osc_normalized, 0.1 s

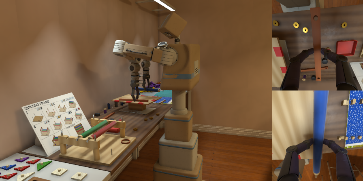R 378 -323 179, -1 0 -100, -20 -98 0, 21, tips 0 -17 145, 0 20 146. L 301 123 183, 0 0 -100, 4 100 0, 13, tips 0 14 145, 0 -15 146. Base. Camera -340 1610 548, 39 -90 -18, -92 -39 -3

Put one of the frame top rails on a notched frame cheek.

[0.003, 0.059, 0.011, 0.005, -0.001, 0.220, 0.90, 0.000, 0.000, 0.000, 0.000, 0.000, 0.000, 0.000, 0.000, 0.000, 0.000, 0.000, 0.000, 1.00, 0.000, 0.000, 0.000, 0.000, 0.000, 0.000, 0.000, 0.000, 0.000]
